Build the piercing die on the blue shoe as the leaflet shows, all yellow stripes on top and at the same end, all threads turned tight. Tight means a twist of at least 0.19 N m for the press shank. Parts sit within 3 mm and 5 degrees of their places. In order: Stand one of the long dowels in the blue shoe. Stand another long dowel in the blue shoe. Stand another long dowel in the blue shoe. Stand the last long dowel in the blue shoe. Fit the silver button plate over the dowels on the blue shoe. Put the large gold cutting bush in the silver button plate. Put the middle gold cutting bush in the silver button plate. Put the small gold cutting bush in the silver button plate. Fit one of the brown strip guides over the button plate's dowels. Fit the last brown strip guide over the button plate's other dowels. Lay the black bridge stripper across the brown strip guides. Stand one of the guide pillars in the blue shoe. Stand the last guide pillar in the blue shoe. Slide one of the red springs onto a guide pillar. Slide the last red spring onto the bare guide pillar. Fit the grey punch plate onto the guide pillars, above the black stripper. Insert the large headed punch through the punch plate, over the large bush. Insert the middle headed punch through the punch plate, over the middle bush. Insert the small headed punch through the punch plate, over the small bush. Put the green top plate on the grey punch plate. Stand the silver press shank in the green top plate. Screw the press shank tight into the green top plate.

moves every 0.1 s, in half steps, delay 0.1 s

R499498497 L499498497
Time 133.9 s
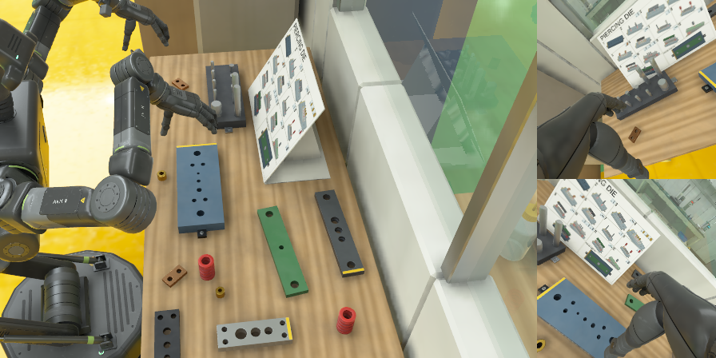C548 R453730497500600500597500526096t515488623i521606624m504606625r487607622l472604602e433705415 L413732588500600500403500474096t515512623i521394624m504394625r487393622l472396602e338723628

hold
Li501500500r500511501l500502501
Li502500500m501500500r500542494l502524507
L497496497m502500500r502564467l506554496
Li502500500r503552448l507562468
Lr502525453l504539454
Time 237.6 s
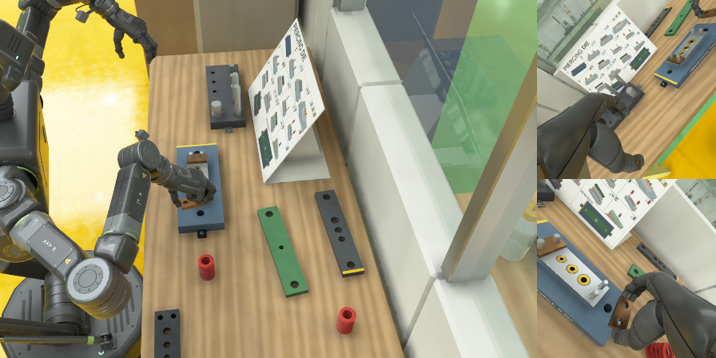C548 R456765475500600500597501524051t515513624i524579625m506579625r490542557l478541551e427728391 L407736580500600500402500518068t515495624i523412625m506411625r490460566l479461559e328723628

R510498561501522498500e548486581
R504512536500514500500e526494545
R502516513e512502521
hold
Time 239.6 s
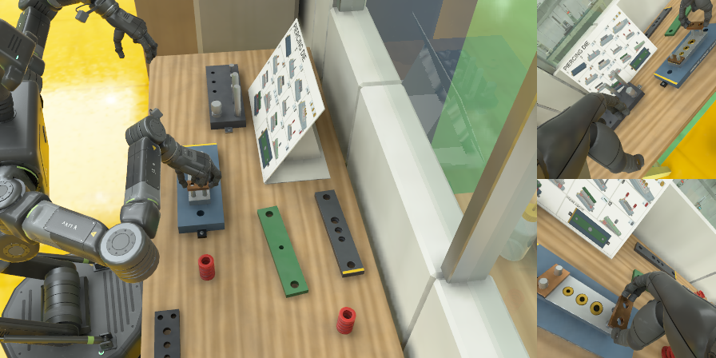C548 R458767485500600500599500512051t515513624i524579625m506579625r490543556l478542551e434727403 L407737580500600500402500518068t515495624i523412625m506411625r490460566l479461559e328724628

R499508497
R498508499
R496510499
R498508499
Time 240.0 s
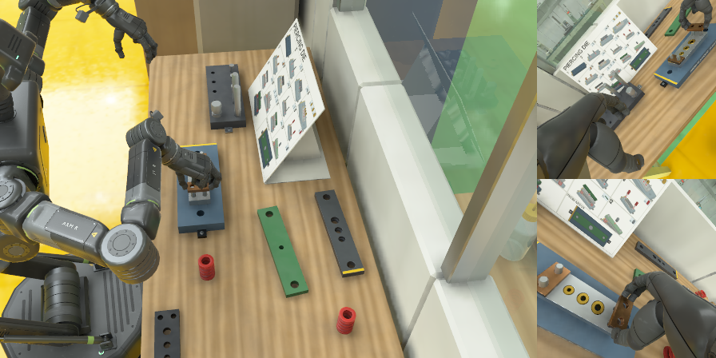C548 R458769485500600500599500512051t515513624i524579625m506579625r490543556l478542551e434728403 L407737580500600500402500518068t515495624i523412625m506411625r490460566l479461559e328724628

R499508497
R499508497
R499510497
R499510497
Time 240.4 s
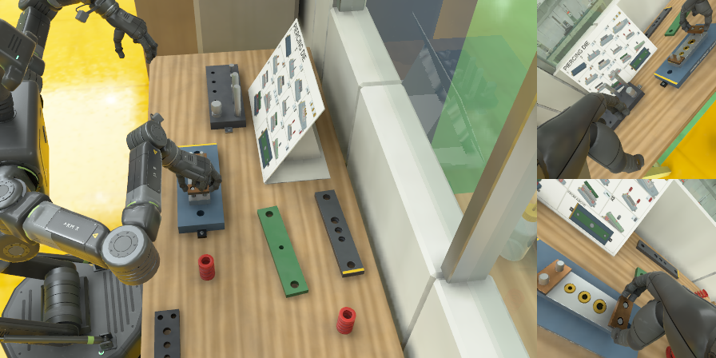C548 R457771485500600500599500512051t515513624i524579625m506579625r490543556l478542551e434730402 L407737580500600500402500518068t515495624i523412625m506411625r490460566l479461559e328724628

R498508499
R498508499
R498508499
R499508497
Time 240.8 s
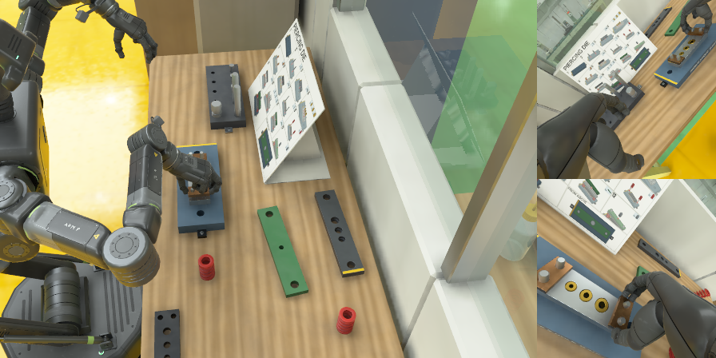C548 R457774485500600500599500512051t515513624i524579625m506579625r490543556l478542551e434731402 L407737580500600500402500518068t515495624i523412625m506411625r490460566l479461559e328724628

R499508497
R499506497
hold
hold
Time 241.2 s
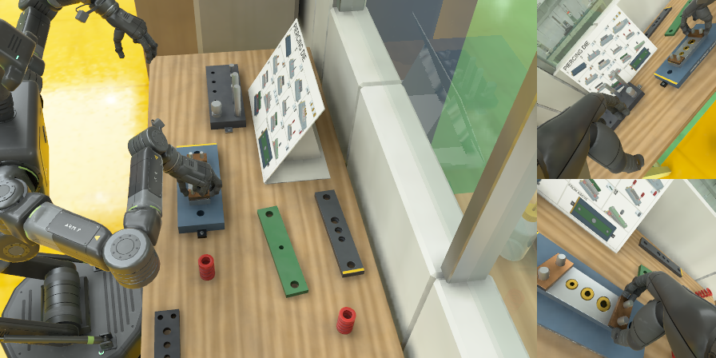C548 R458775485500600500599500512051t515513624i524579625m506579625r490543556l478542551e434732402 L407737580500600500402500518068t515495624i523412625m506411625r490460566l479461559e328724628

R496498499
hold
R498498499t501516498i499492499m500492498
R498498499502498501500t500505500i500497500m500497500
R498498499502496501500t500499500i500501500m500501500
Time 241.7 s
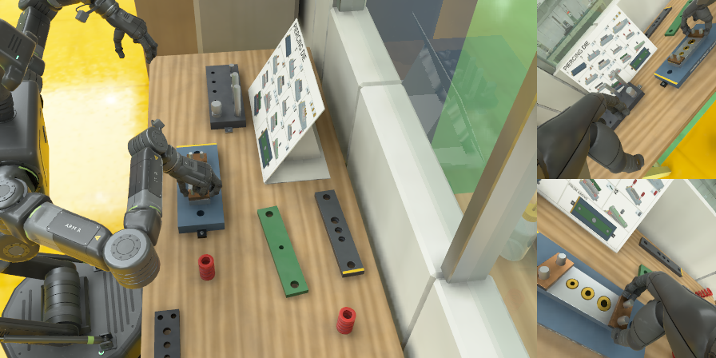C548 R457776485500600501599500512051t514513624i523579625m506579625r490543556l478542551e434732402 L407737580500600500402500518068t515495624i523412625m506411625r490460566l479461559e328724628

R499496497500498500500t500499500i500501500
R499492497500502500500t500499500i500502500m500502500
R498472499500504500500t500498500i500502500m500502500
R498452493t500495500i500506500m500506500r500499501l500499501
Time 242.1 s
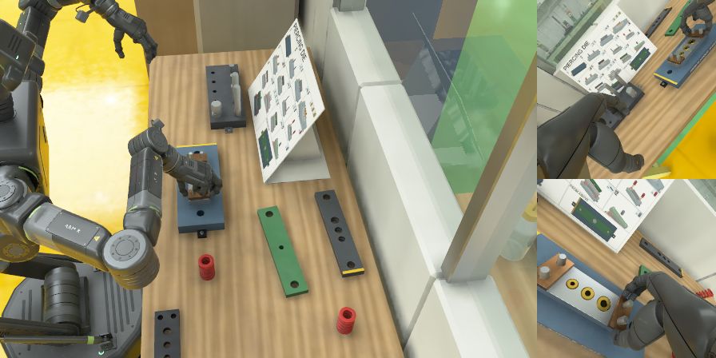C548 R457774485500600501599500512056t514511624i524581625m506581625r490543556l478542551e434731402 L407737580500600500402500518068t515495624i523412625m506411625r490460566l479461559e328724628

R505446462t501490500i500511500m500511500r500499502
R513454422t501490500i500511500m500511500r500498506l501498505e456486427
R519476386t500494500m500507500r500499504l501499503e432500399
R521498368l501499506e412514388
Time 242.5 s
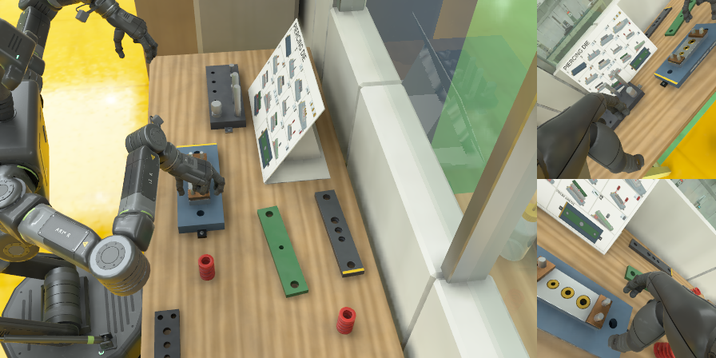C548 R460765472500600501599500512077t515501624i524593626m506593625r490541561l479540555e426728390 L407737580500600500402500518068t515495624i523412625m506411625r490460566l479461559e328723628

R522514359r500498503
R520516359r500498503l500499504
R512518358r500499503l500500502
R503516361r500500502
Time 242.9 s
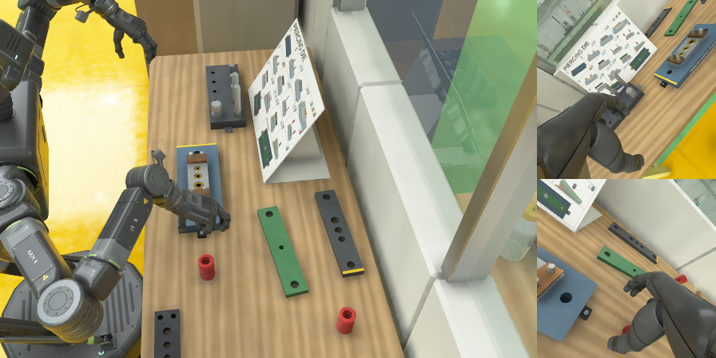C548 R464769443499600501599500512078t515500624i524593626m506593625r490539564l478539559e404734370 L407737580500600500402500518068t515495624i523412625m506411625r490460566l479461559e328723628

R490516361
R475516360r500501501
R463516366498498499500r500501501e365512461
R454516367e365518473
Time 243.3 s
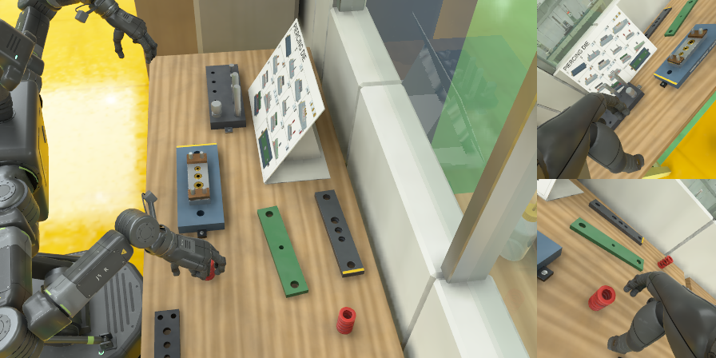C548 R460772414500600501599500512078t515500624i524593626m506593625r490540565l478539559e377736359 L407736580500600500402500518068t515495624i523412625m506411625r490460566l479461559e328723628

R450518372r500500501
R450520376
R456526395
R467528418
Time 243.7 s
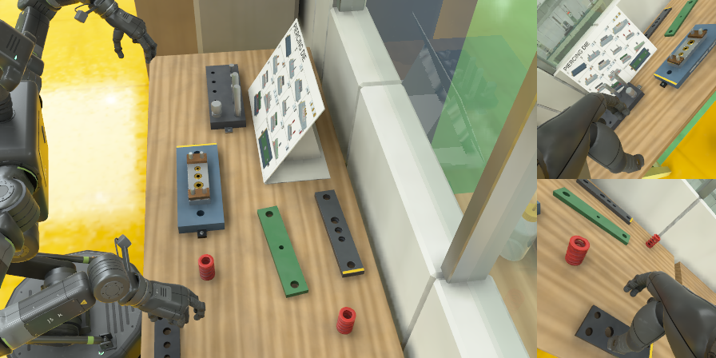C548 R450777390500600501599500512078t515500624i524593626m506593625r490540566l478539559e354739358 L406736580500600500402500518068t515495624i523412625m506411625r490460566l479461559e328723628

R481530451
R492530476e478508503
R499518491
R501506498
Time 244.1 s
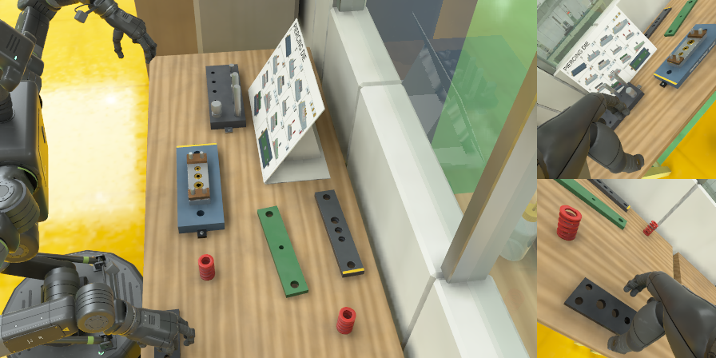C548 R447782383500600501599500513078t515500624i524593626m506593625r490540566l479539559e348740358 L406736580500600500402500518068t515495624i523412625m506411625r490460566l479461559e328724628

hold
hold
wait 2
R502500505
hold
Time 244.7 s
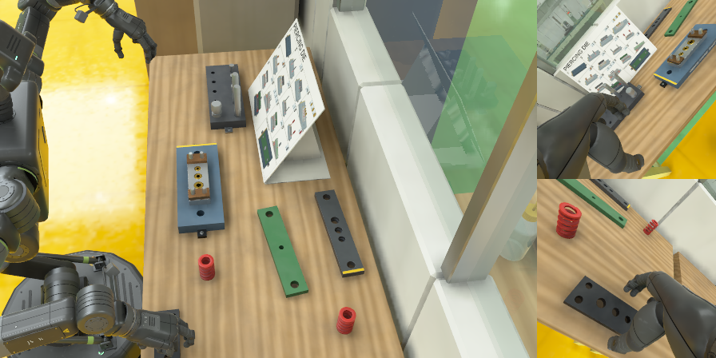C548 R447783383500600500599500513078t515500624i524593626m506593625r490540566l479539559e348740358 L406736580500600500402500518068t515495624i523412625m506411625r490460566l479461559e328724628

R503500503
hold
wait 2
R500508506
R500520513
